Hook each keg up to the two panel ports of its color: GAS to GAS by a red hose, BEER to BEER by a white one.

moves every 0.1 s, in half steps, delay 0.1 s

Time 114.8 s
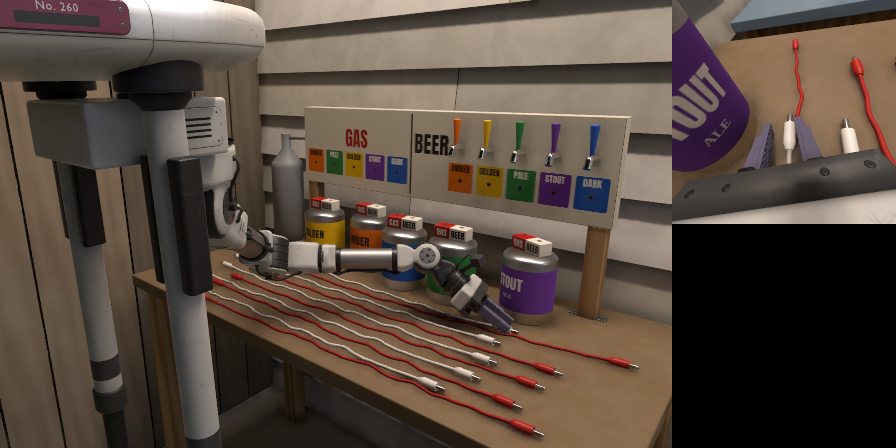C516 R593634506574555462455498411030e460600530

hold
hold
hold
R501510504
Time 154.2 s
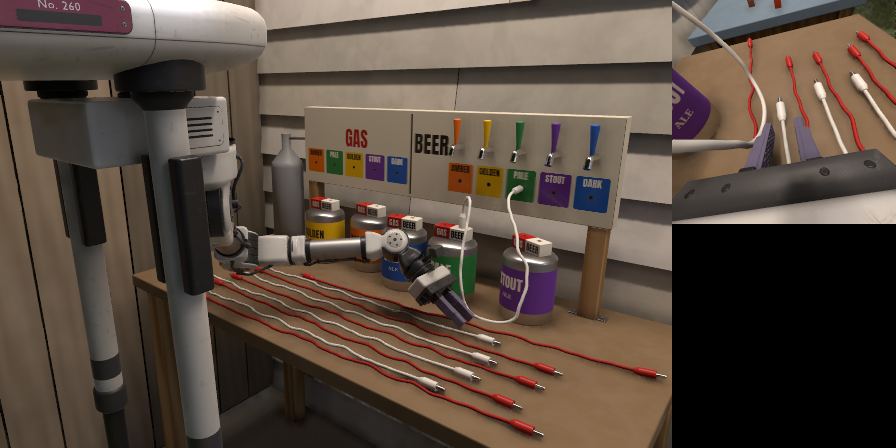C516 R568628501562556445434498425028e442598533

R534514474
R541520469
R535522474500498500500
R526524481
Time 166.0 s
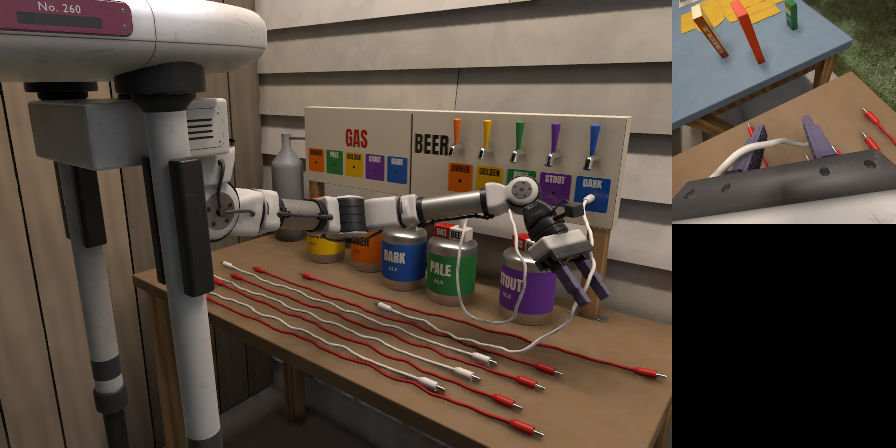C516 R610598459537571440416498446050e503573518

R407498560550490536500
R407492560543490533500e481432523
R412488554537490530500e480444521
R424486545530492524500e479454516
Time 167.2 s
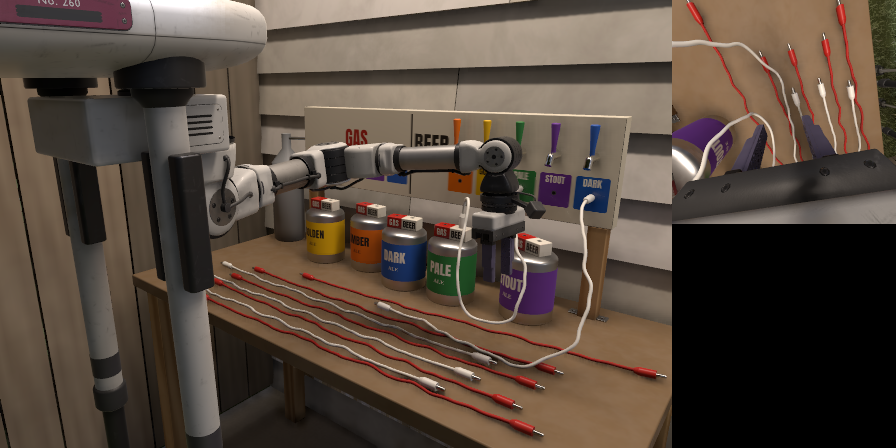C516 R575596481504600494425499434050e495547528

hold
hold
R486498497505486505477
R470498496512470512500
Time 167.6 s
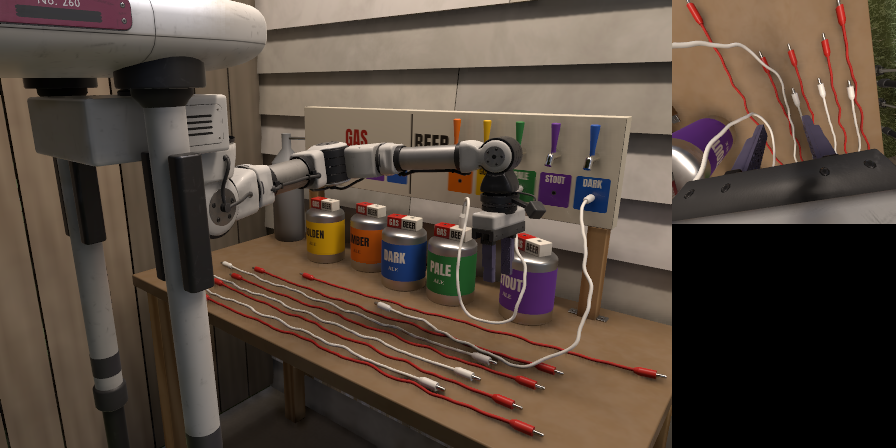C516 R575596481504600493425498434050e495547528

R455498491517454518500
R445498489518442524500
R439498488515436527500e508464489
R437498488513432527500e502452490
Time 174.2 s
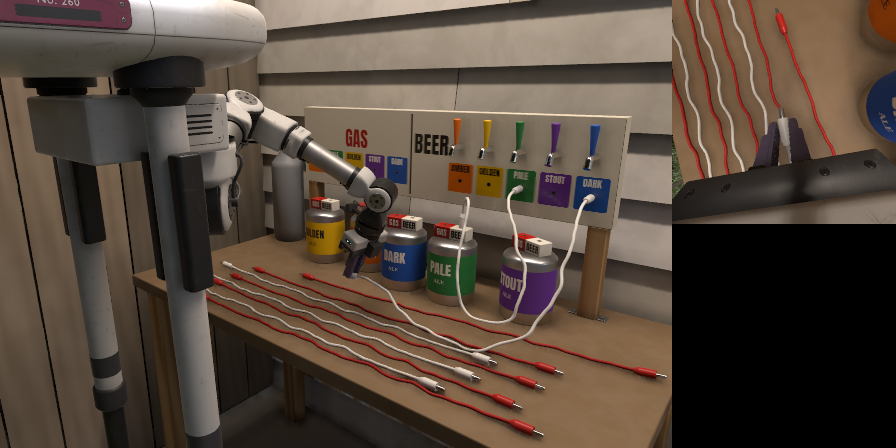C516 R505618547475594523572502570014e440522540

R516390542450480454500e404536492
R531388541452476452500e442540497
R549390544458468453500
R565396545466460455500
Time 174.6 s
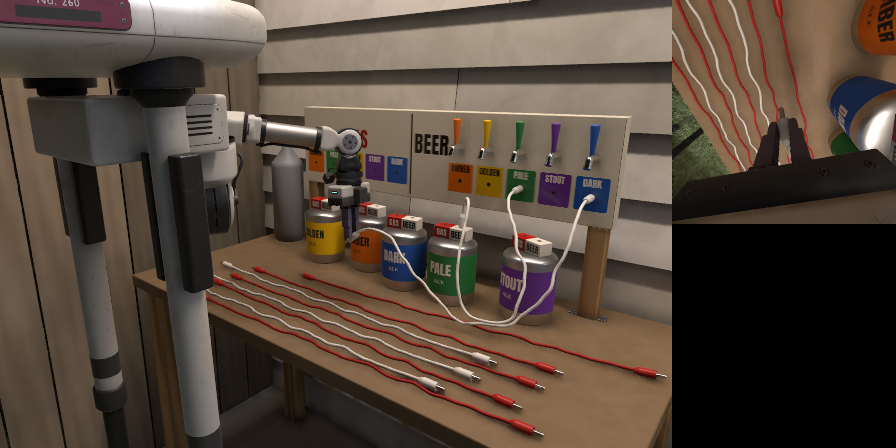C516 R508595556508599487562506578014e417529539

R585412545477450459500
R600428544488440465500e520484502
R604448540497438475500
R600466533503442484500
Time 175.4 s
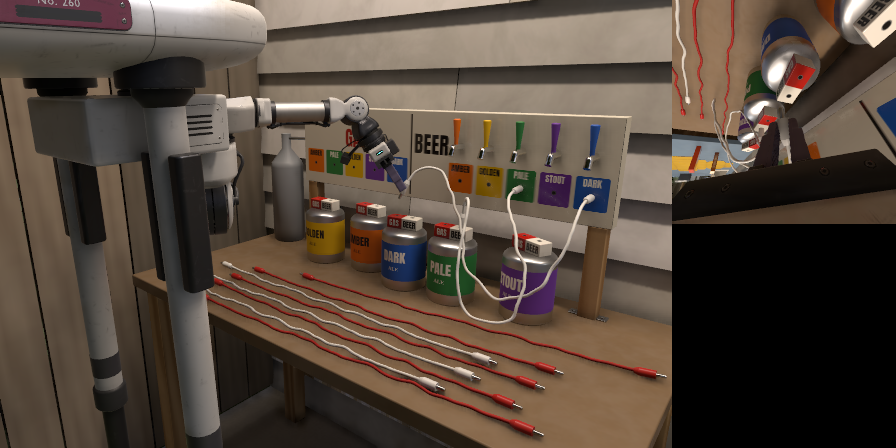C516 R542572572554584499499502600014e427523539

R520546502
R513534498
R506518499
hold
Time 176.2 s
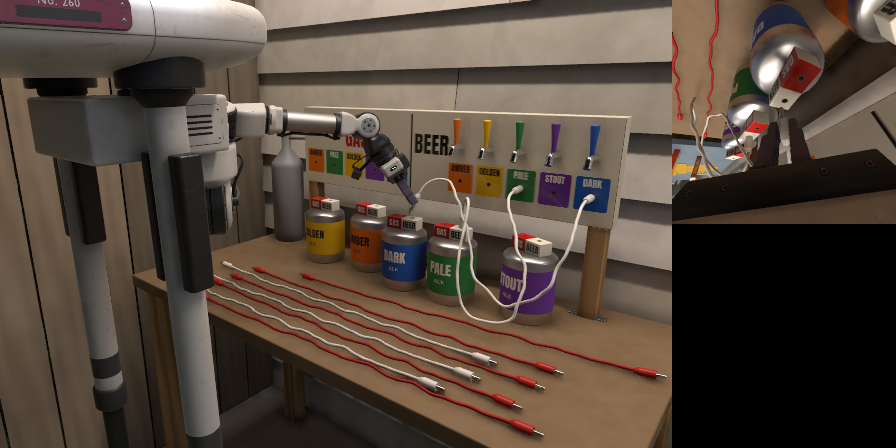C516 R548580572555584502494501600014e431525541

hold
hold
hold
hold
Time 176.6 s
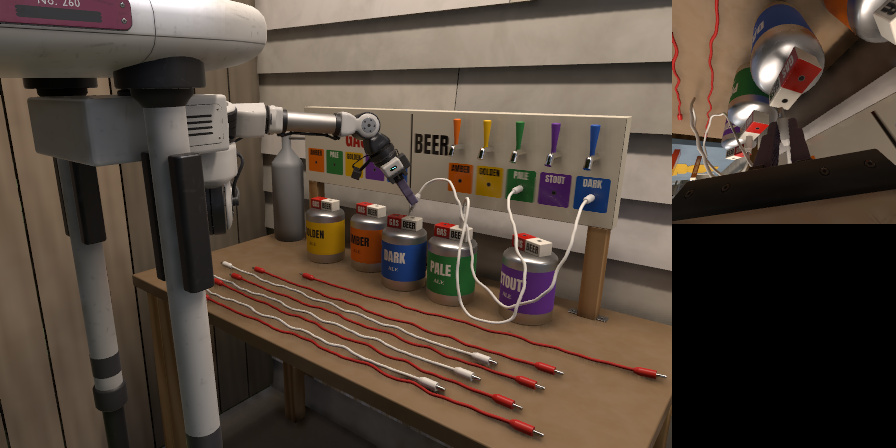C516 R548580572555584502494501600014e431525541

hold
hold
hold
hold
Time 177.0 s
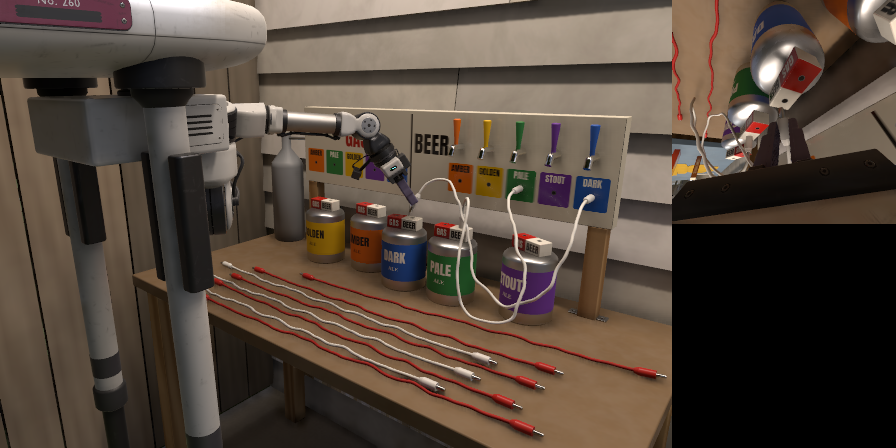C516 R548580572555584502494501600014e431525541

hold
R490474500
R478446496
R455430477495504503500
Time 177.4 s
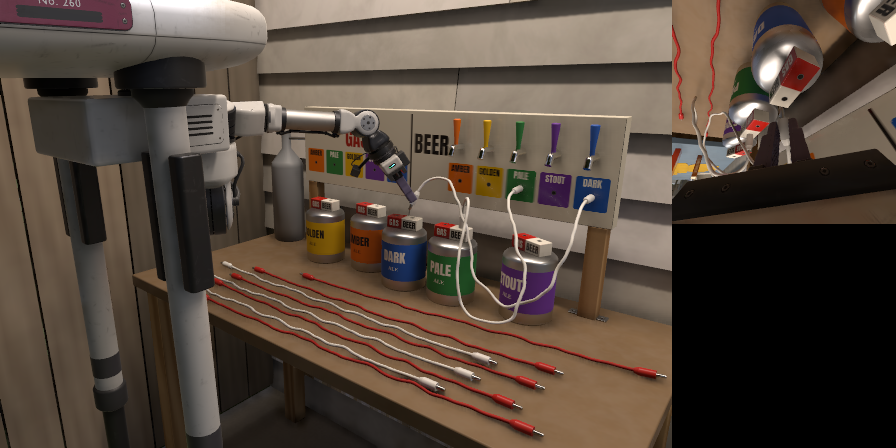C516 R546577572555584502494501600014e431524540

R435442455493512507500
R421490434489518514500e444494485
R418544417487522524500
R421582414489524539500
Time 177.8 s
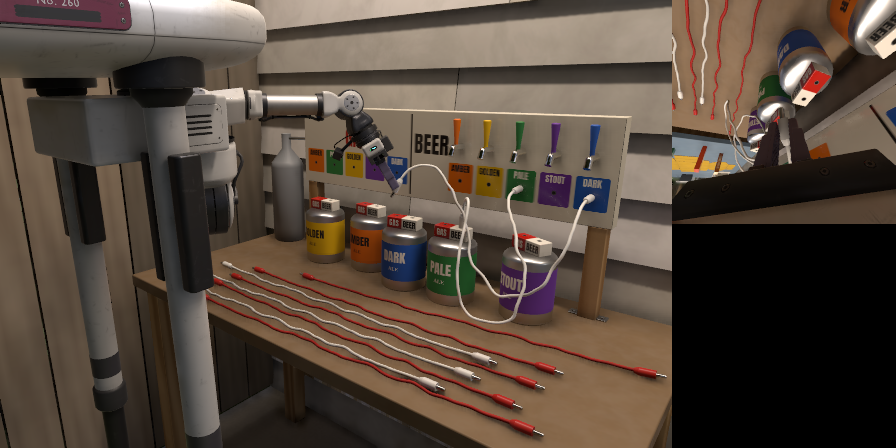C516 R532570562548587494502506600014e421519536

R424598420490524551500
R426606427492526562500
R428610431495526566500
R431610436501526571500
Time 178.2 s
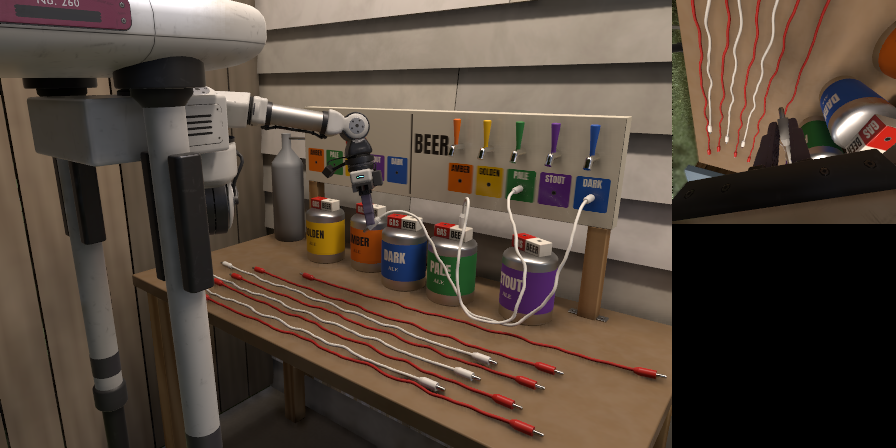C516 R516591546511598482516516597014e422517536

R434608441504528572500e611512517
R443604448506528573500
R454600454510528573500
R475590463519530571500
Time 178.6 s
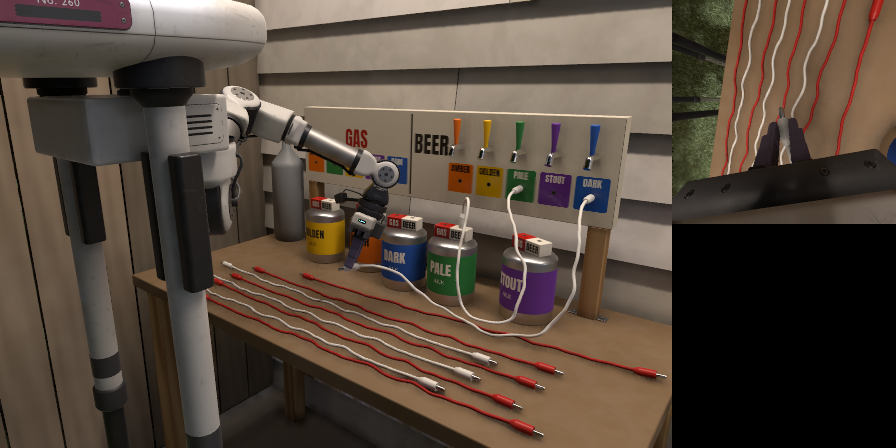C516 R503613534457590489525524594014e444519539

R503576472526528564500
R554546496535520550500
R596516518541512530500e659536435
R608500529538508513500e634516426
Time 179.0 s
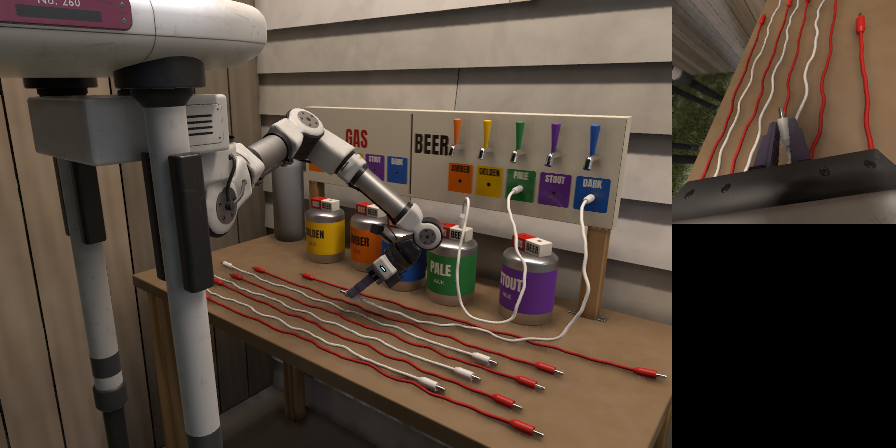C516 R508626531424564514531516594014e478532535

R598500531534504504500e600516434
R562518526524502501500e566524454
R526538521515500499500e540528473
R501544515e521520486
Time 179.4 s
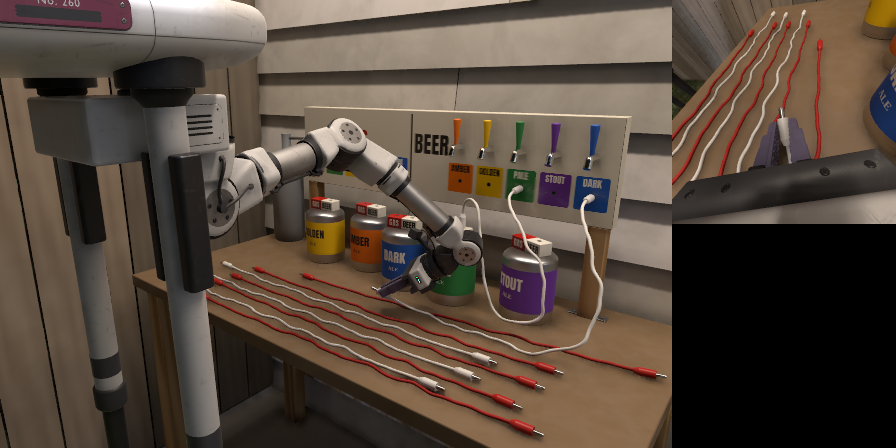C516 R524629537422555529533498594014e501536522

R493534507500500498535e511514494
R494518501
hold
hold
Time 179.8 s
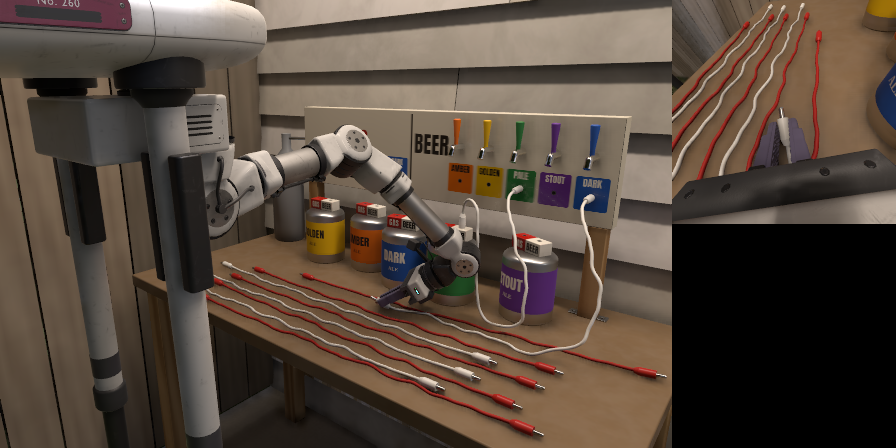C516 R523634538422556529533497594014e503540520

hold
hold
hold
hold
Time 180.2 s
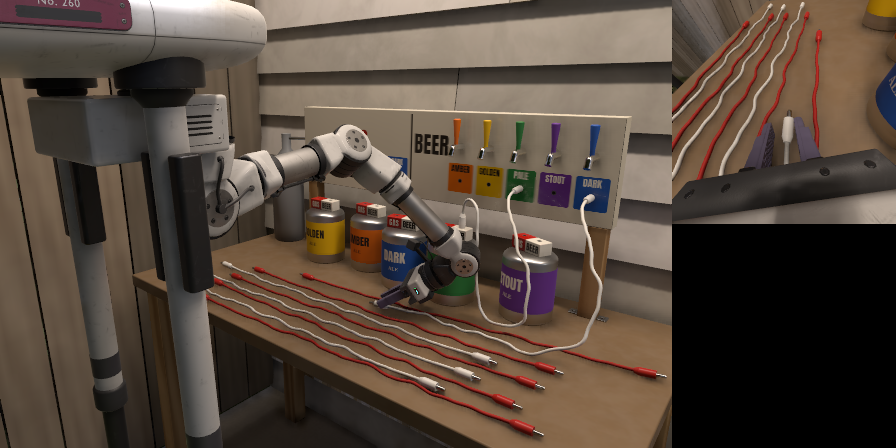C516 R523634538422556529533497594036e503540520

hold
hold
hold
hold
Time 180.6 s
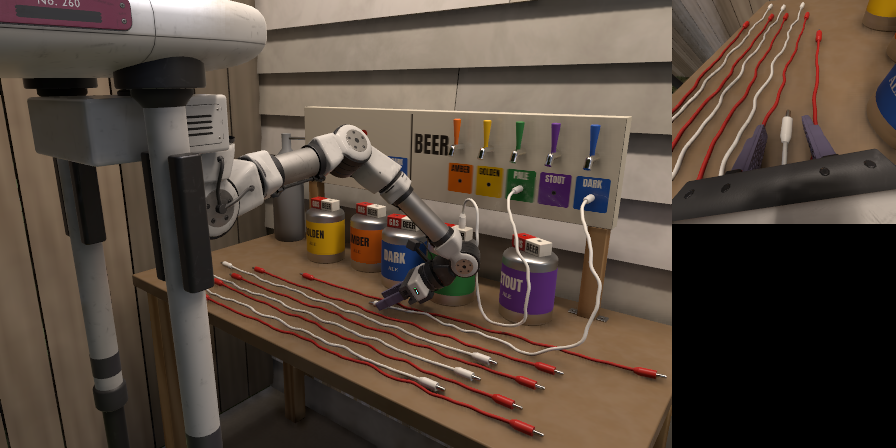C516 R523634538422556529533497594049e503540520

hold
R518494493
R535486488
R544482484
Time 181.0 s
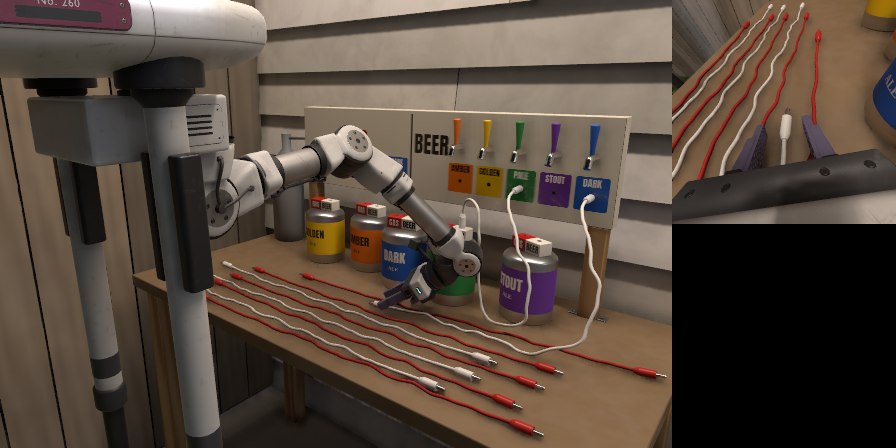C516 R526633537422556529533497594049e504540520

R539484487
R531488490
R522490492
R513494494
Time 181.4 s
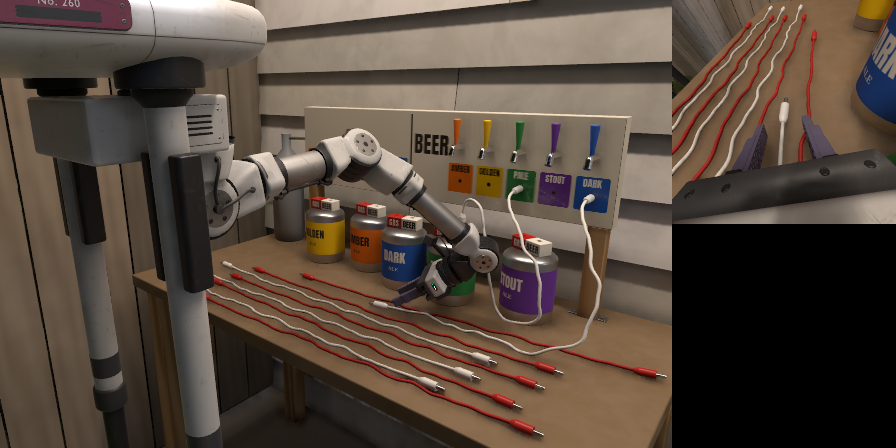C516 R533630535422556529533497594049e508541516

hold
hold
hold
hold
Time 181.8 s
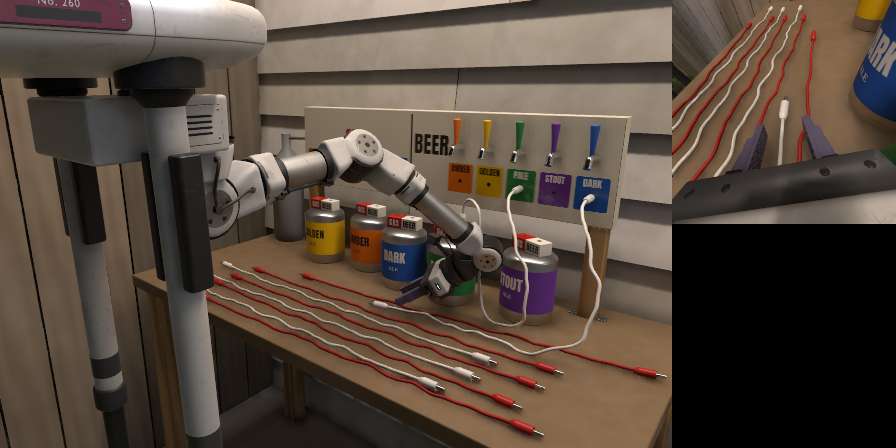C516 R534630534422556529533497594049e509541515

hold
hold
hold
hold
R478508508498514502478
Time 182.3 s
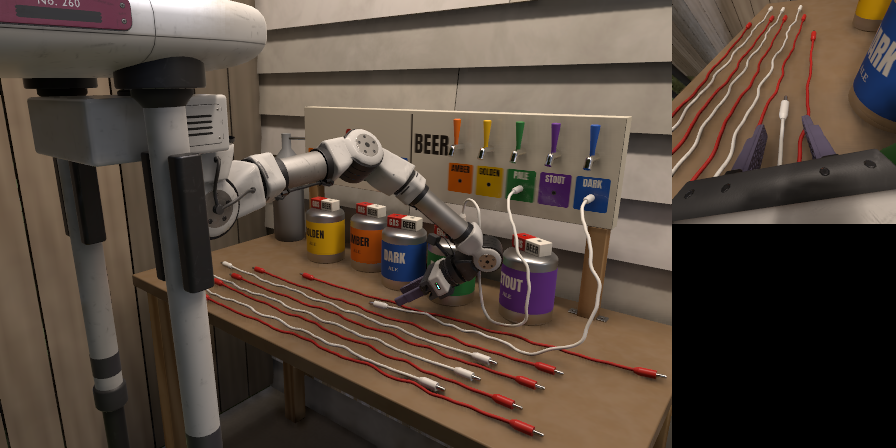C516 R534630534422556529533497594049e509541515

R458516516495528503500e470482527
R450518519493532503500e463484536
R456520516493528503500e468492530
R467524514498518502500e478500520
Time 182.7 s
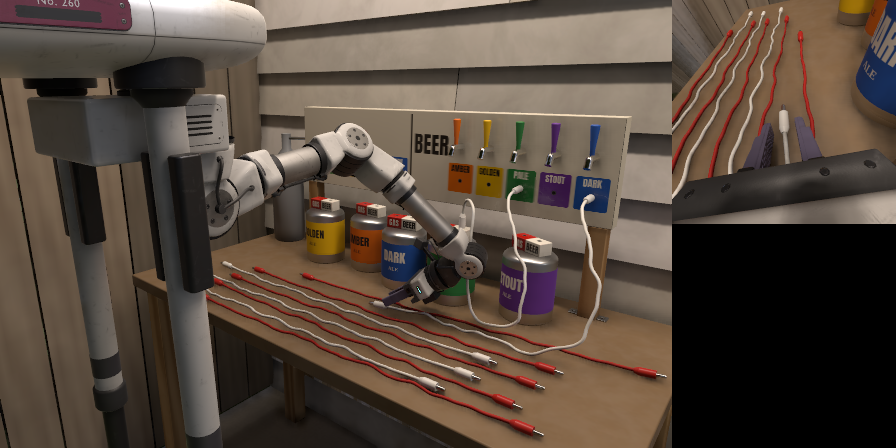C516 R526633537428556541550501587027e504539519

R478526510500508502500e482516517
R489518506
hold
R500502502500500500473
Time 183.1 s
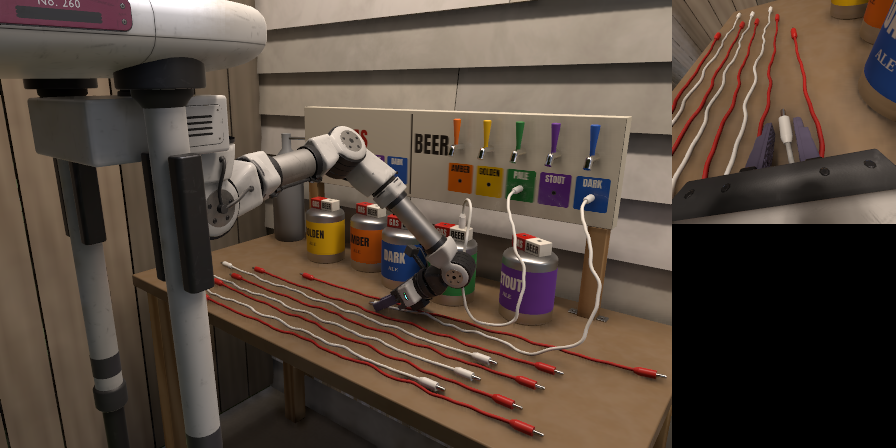C516 R522637539430555545555502584027e501541523

hold
hold
hold
hold
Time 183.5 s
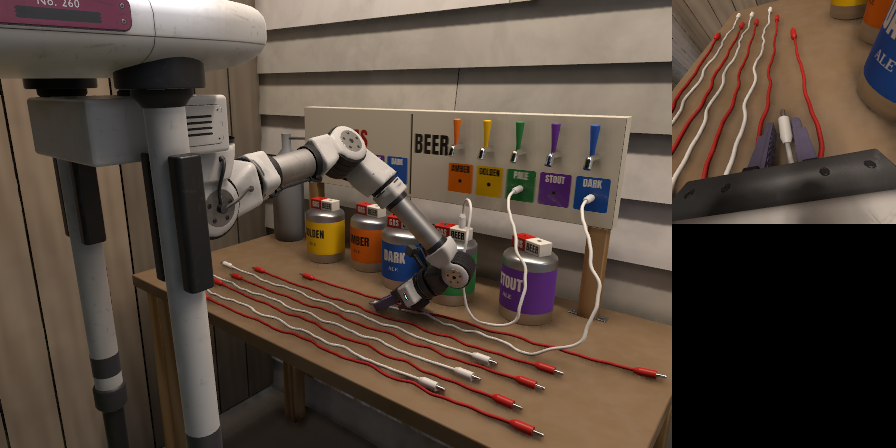C516 R522637539430555545555501584016e501541523

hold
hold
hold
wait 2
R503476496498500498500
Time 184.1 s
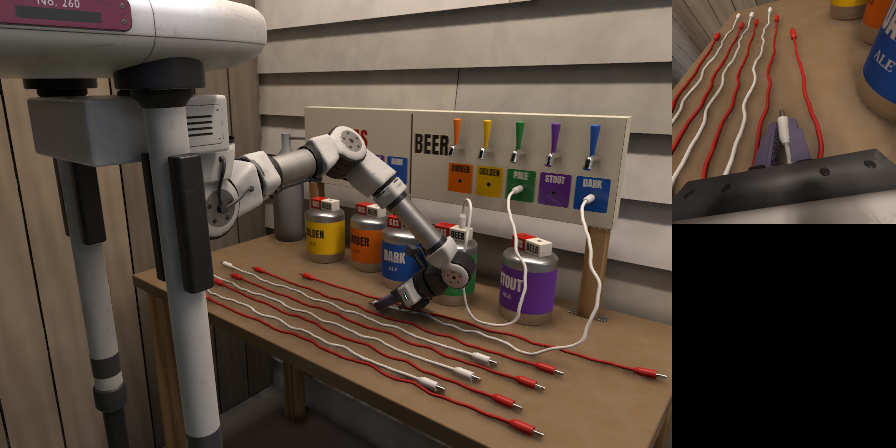C516 R522637539430555545555501584014e501541523

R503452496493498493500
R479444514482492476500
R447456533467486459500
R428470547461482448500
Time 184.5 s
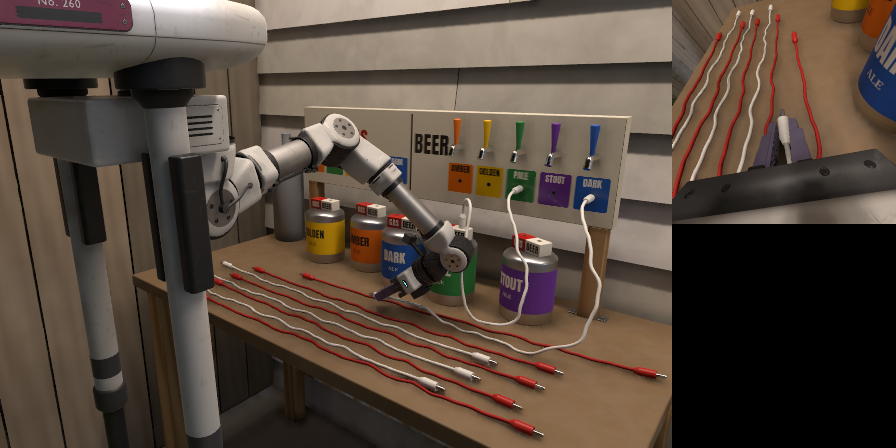C516 R521630539434563540554502584016e494532526

R429474552460480441500
R450456549463478438500e297462540
R475428546465478438500e295502530
R500402541471480441500e327518512
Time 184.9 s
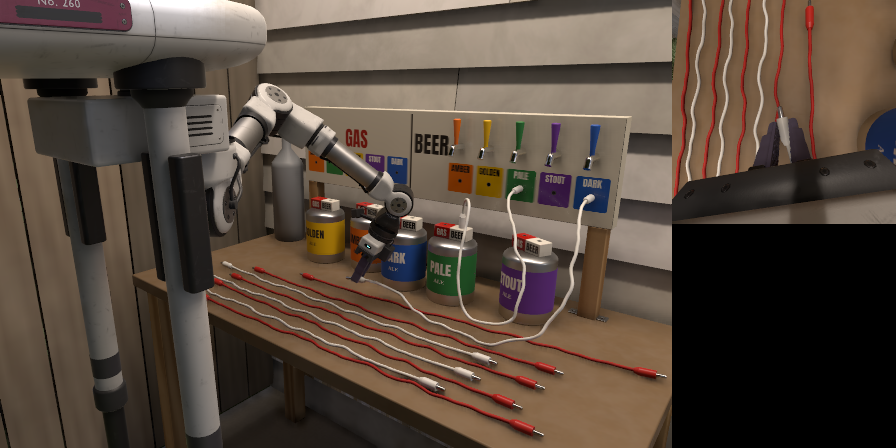C516 R508622549463592511543507590014e456518538

R521386537478480447500e375508494
R541380532483480450500e419500488
R555382533487478453500
R568390538489474453500
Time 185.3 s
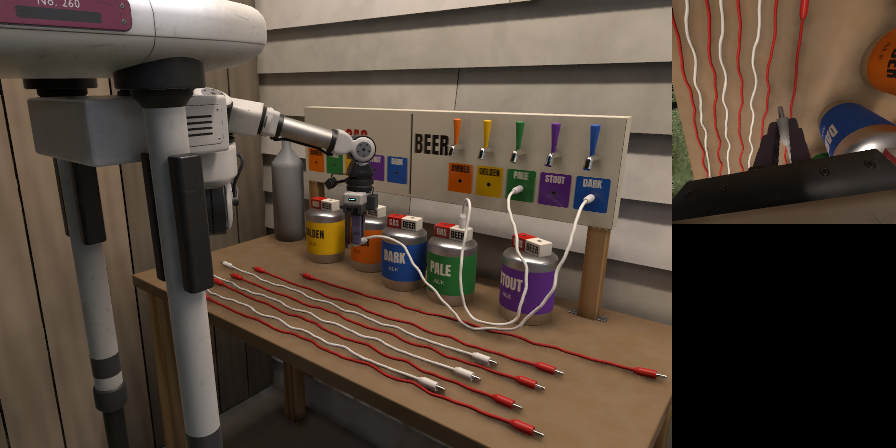C516 R512599557502600492532507594014e427519538

R582398542493470452500
R592416542497466455500
R594434542499464461500
R588458539502468468500
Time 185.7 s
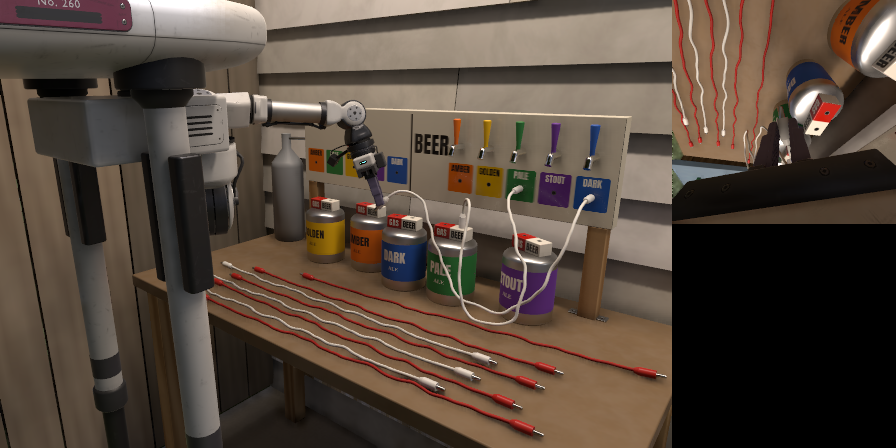C516 R528578565536593491514504599014e424520537

R577482533505474473500
R557516521505482483500
R537540509503490493500
R522544502
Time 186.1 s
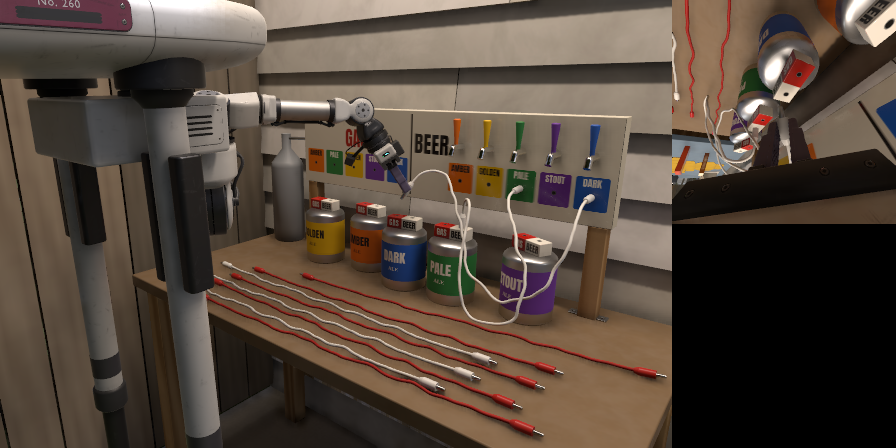C516 R544573572554584501495502600014e429521539

R512534500500500498500
R504518499
R500508500
hold
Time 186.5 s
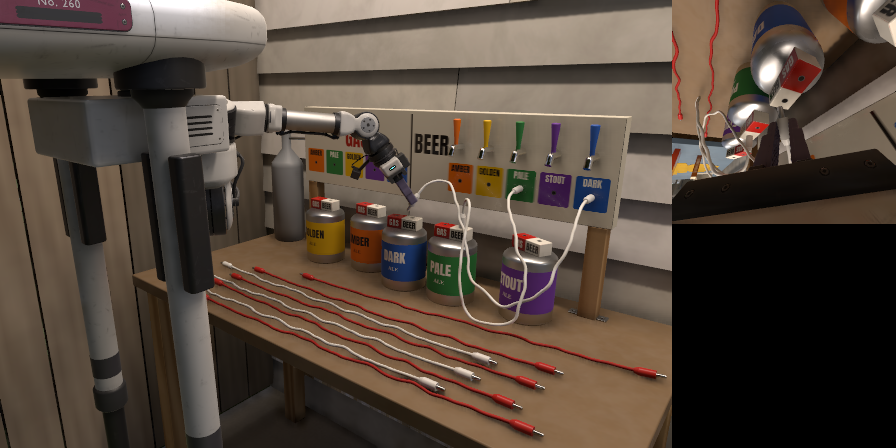C516 R547580572555583502494501600014e431524540

R500500500
hold
hold
hold
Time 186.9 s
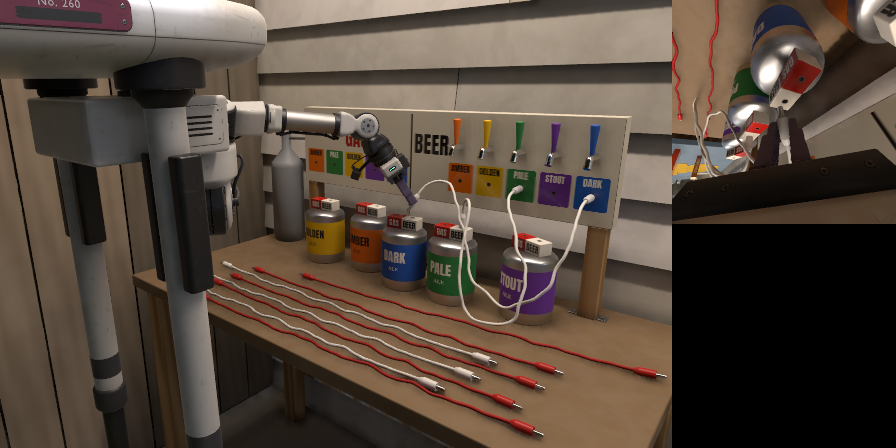C516 R547581572555583502494501600014e431524540

hold
hold
hold
hold
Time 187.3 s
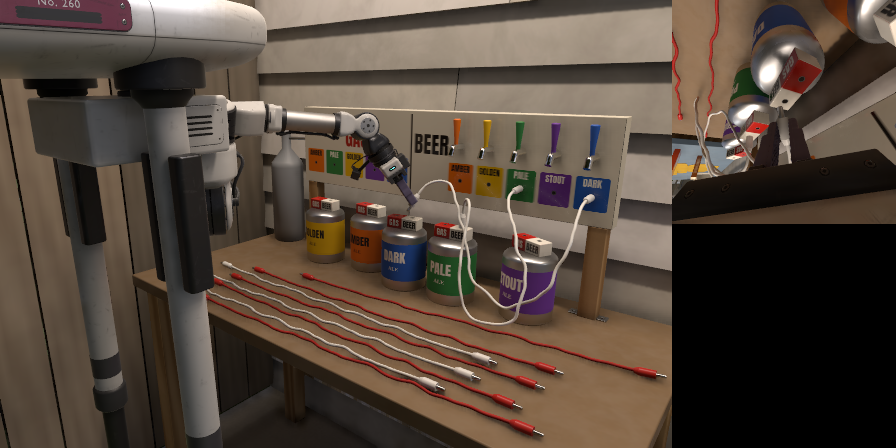C516 R547581572555583502494501600014e431524540

R492474500
R480448496500500502500e483484493
R459436478495506507500e474478489
R443450457491514513500
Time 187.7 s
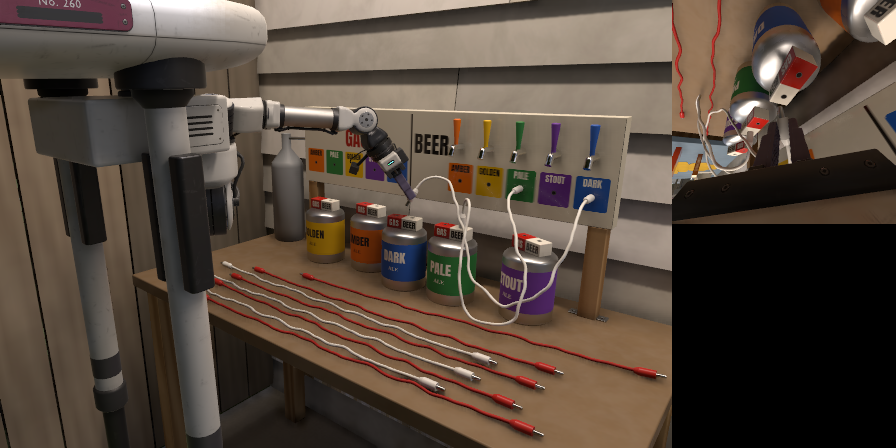C516 R545575572555584503494501600014e429522539

R435502437488524522500
R434556420486530532500
R439592417490532543500
R441604424496530552500
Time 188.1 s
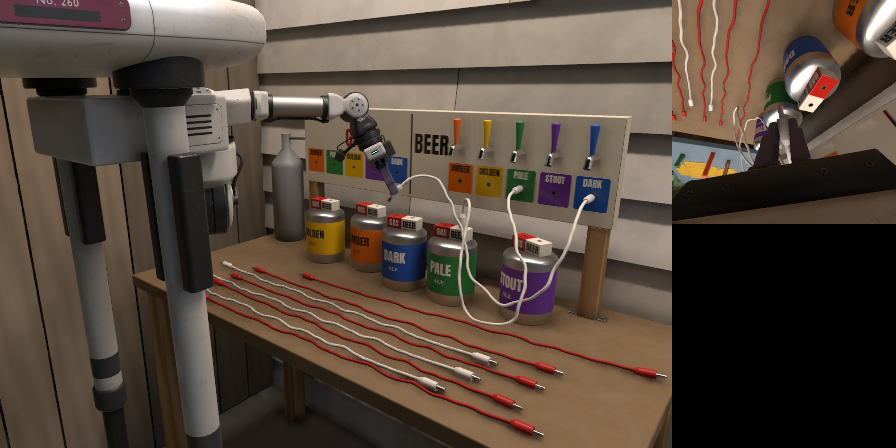C516 R533574560541591489508508599014e424519537

R446608429502528562500
R449608435506528566500
R454606442512528567500
R457604447516526566500
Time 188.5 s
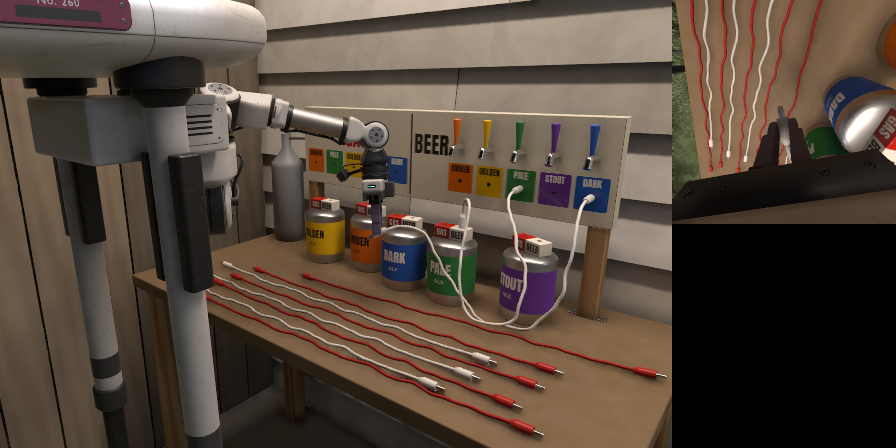C516 R521597545498599485524515596014e437517538

R464598452520526567500e633530499
R475588461524526566500
R497574475529522563500
R518556491534518557500
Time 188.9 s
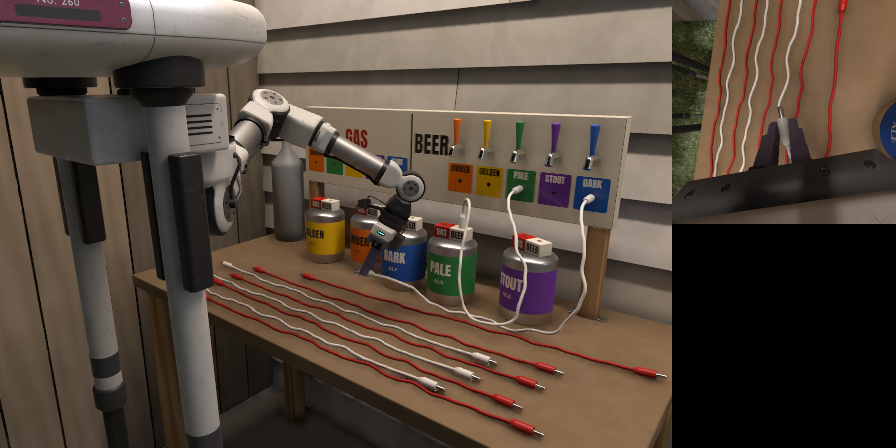C516 R513617535450587503534517592014e464522538

R544534513538512546500
R560520528538508534500
R540528526527504519500
R509544518513502509500
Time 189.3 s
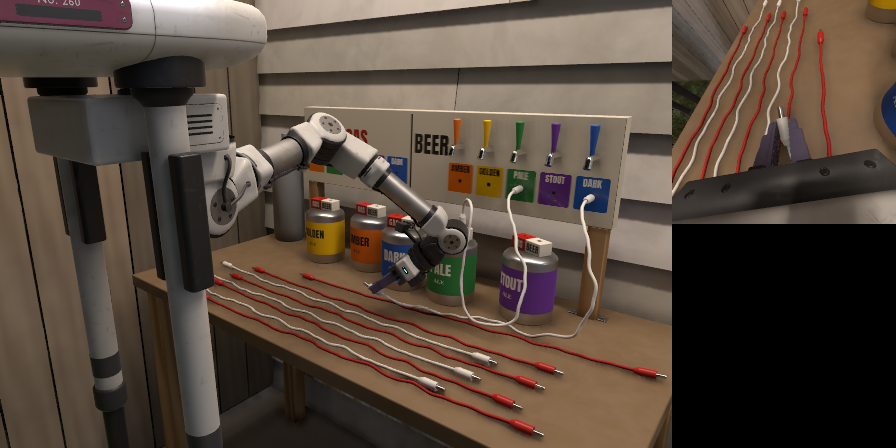C516 R520626537425560528539505592014e493536528

R490544512
R489532506500500500535
R493516503
R498506502
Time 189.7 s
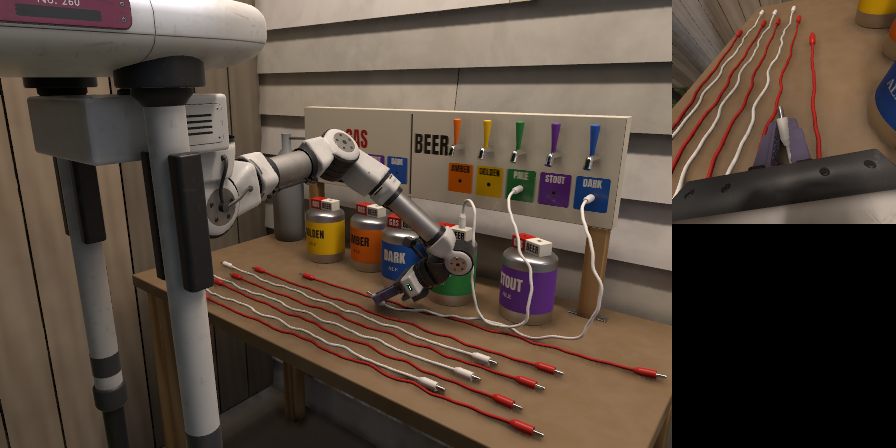C516 R521634540423555532540502592014e497543526

hold
hold
hold
hold
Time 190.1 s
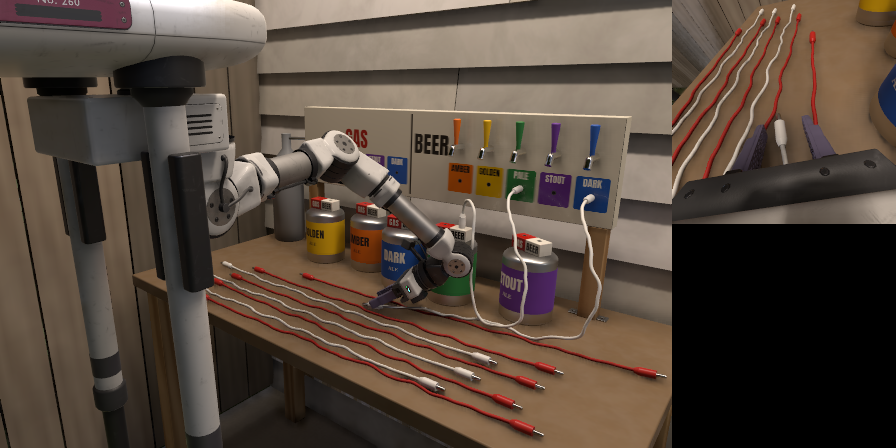C516 R520634540423555532540502592049e497543526

hold
hold
R518494493
R535488486
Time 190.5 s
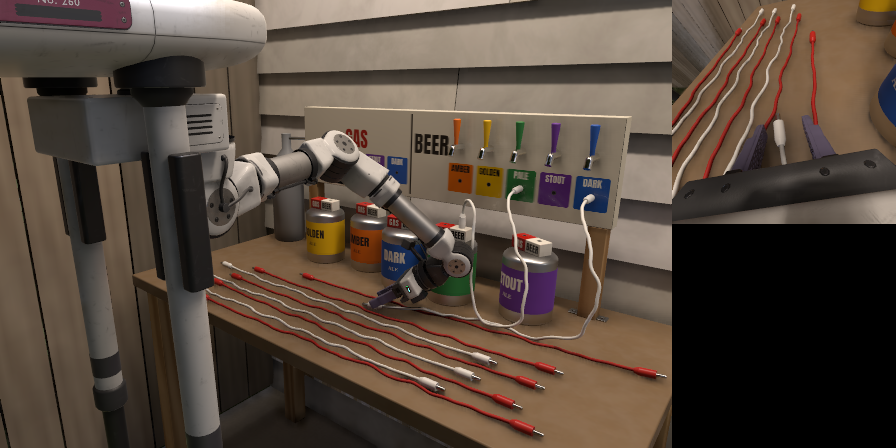C516 R520634540423555532540502592049e497543526

R542484482
R538484483
R531488486
R522492490
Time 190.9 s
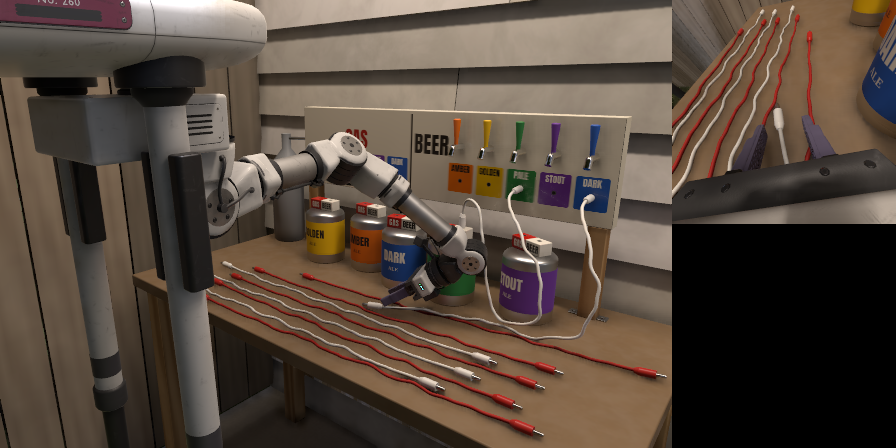C516 R528631537423555532540502592049e502544522

R511496494
hold
hold
hold
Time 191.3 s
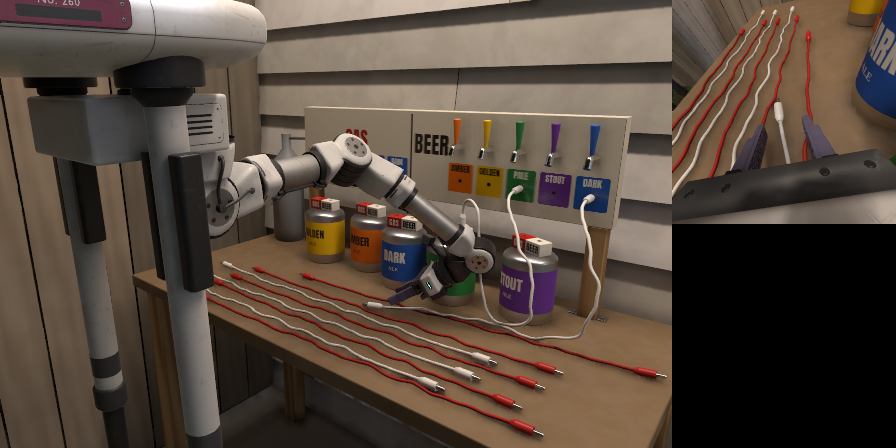C516 R531630535423555532539502592049e504544521

hold
hold
R478506506498502502479
R457512510493506503500
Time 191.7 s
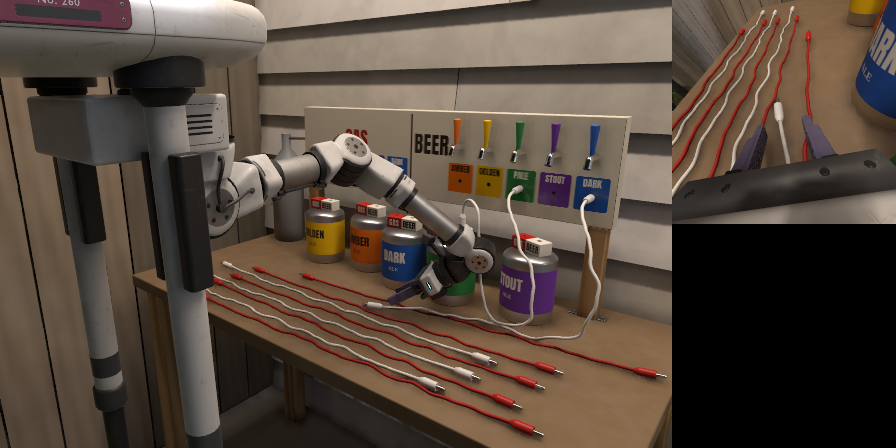C516 R531630535423555532540502592049e504544521

R449516513493508503500
R455518510496506501500
R468524508498504502500
R478524508
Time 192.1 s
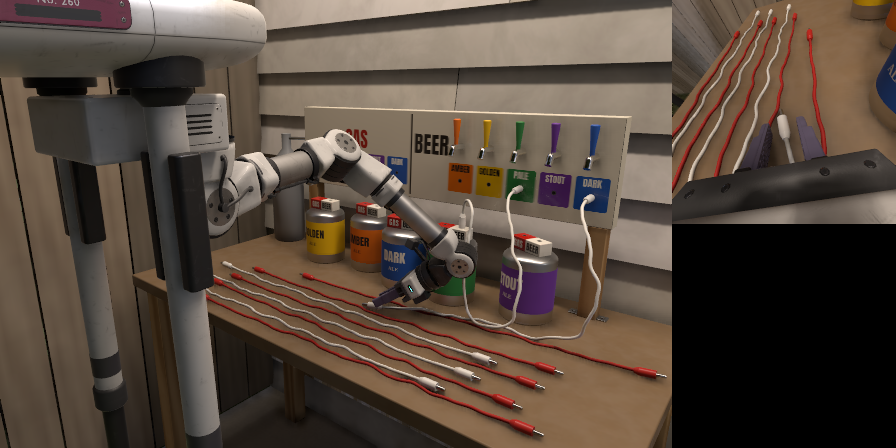C516 R521634538424555533544506590029e498543525

R489516504
R496506501
hold
R500502500498500500472
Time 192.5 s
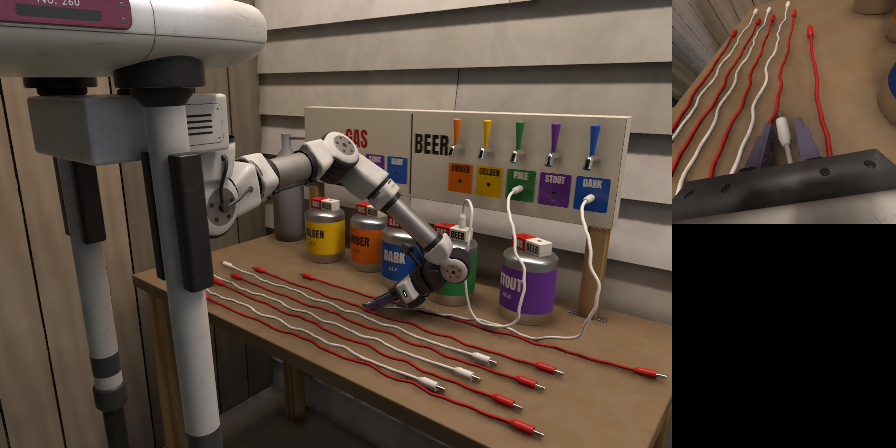C516 R519637539424555534544506589028e497544526

hold
hold
hold
hold
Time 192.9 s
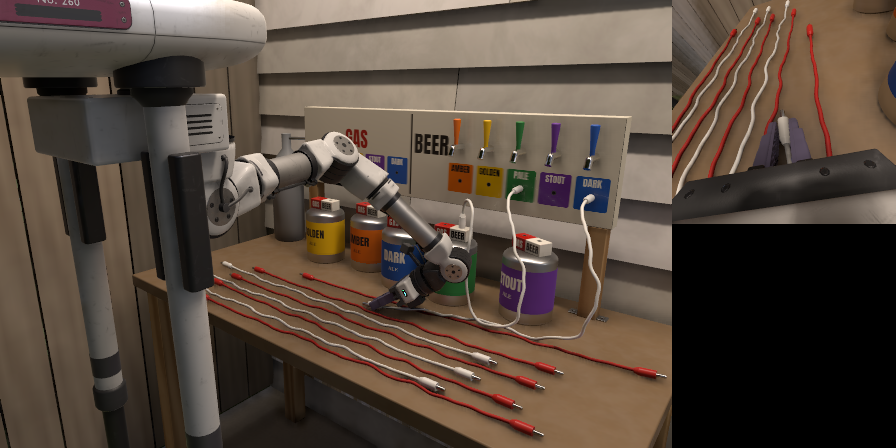C516 R519637539424556533544507589014e497544526

hold
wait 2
R523498488
R548492475
R568476466
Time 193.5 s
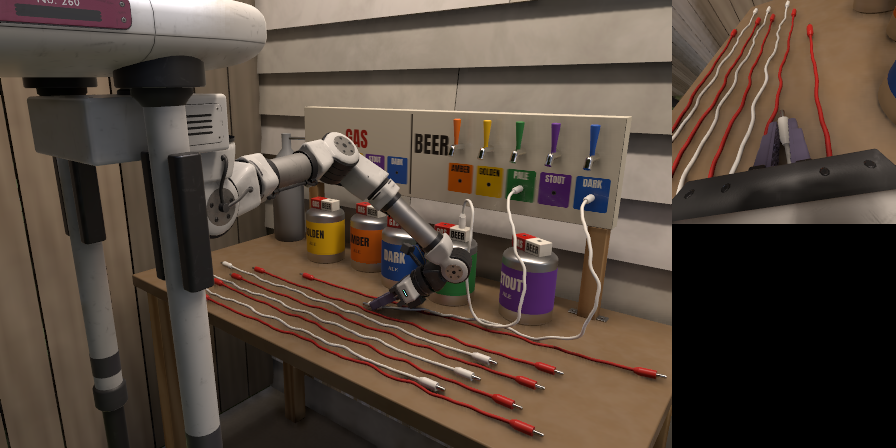C516 R520637538424556533544507589014e498545526

R563462467498500498500
R510456478489498492500
R448460494477496481500
R406468513469492470500
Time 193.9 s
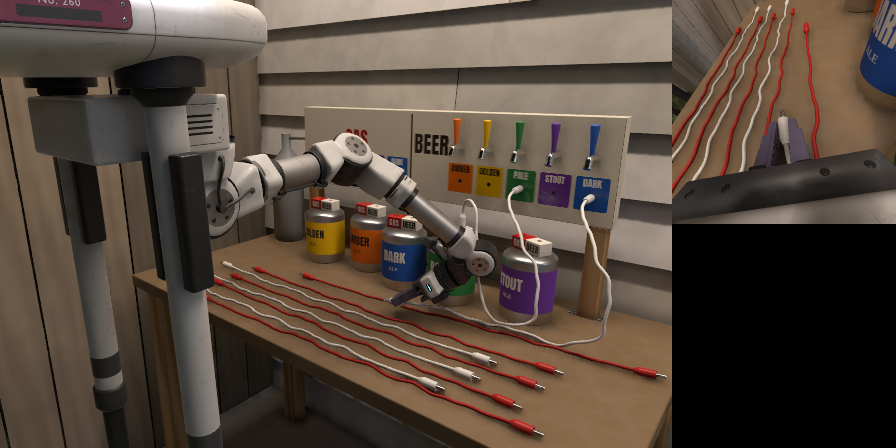C516 R530630531425558531544509589014e502542522

R400468524465486461500e330424579
R430446535467480449500e315424560
R469418545473474440500e316432538
R500396551479472437500e329460522
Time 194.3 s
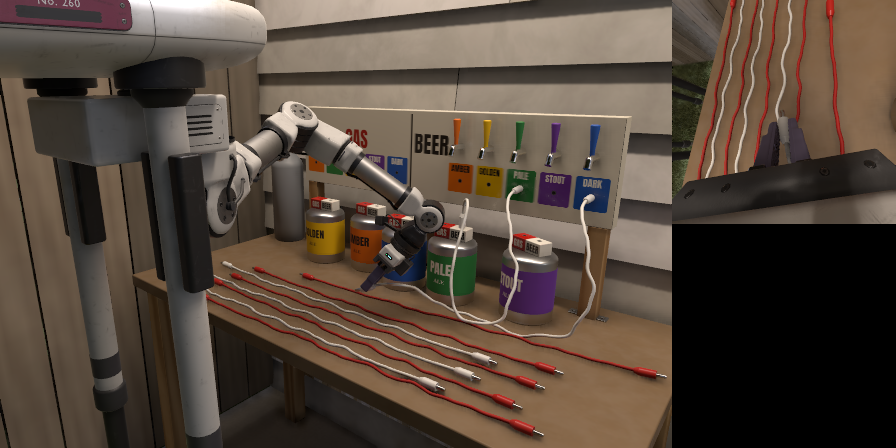C516 R513622536443582510540517590014e470526537

R520390553485472438500e352478508
R536390558489472439500e380486497
R548390560494472438500e404488492
R559396566496470438500e426502494
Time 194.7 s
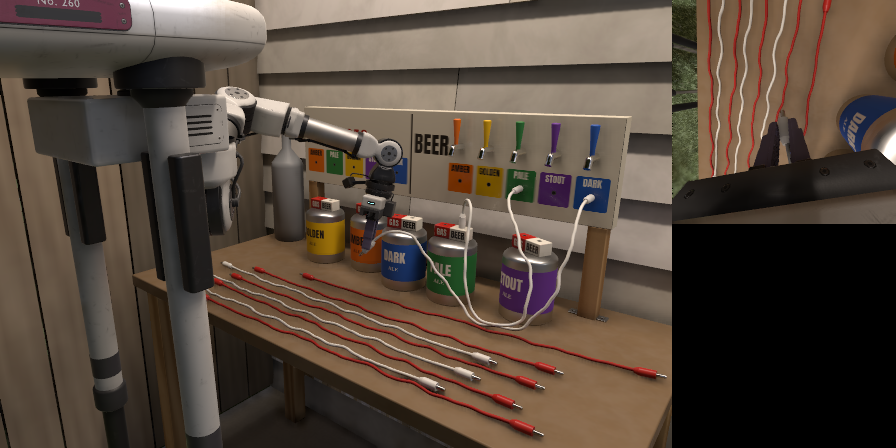C516 R517599546485598492528512595014e439519539

R568404570498468438500e445512498
R576420574501468443500e467518502
R576434570504470450500e485520505
R573454563506474456500e497522507
